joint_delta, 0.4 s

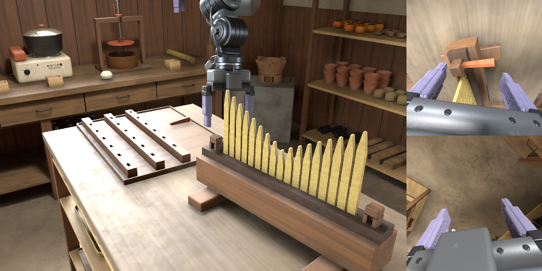R joints -20 121 19 116 -73 24 130, 397 -431 1193, 0 0 -100, 0 -100 0, 94. L joints 68 123 -115 57 -46 24 156, -128 888 1048, -5 23 -97, -86 -50 -8, 94. Torso joints 692. Base. Camera -280 1746 1376, 22 -89 -39, -97 -24 -1

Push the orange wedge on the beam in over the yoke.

R494497498501505493502500 L642479537413353387541500 T506 B500500500
